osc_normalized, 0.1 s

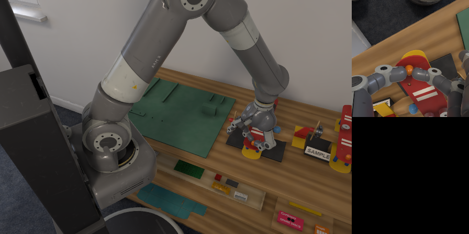R 533 -126 917, 0 0 -100, 0 100 0, 8, tips 0 -18 158, 30 95 176, 0 13 160, -30 96 176. Base. Camera -50 -518 1636, 40 63 -67, 84 -55 -2

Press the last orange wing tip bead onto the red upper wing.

[0.000, 0.000, 0.000, 0.000, 0.000, 0.000, 1.00, 0.000, 0.000, 0.000, 0.000, 0.000, 0.000, 0.000, 0.000, 0.000, 0.000, 0.000, 0.000, 0.000, 0.000, 0.000]
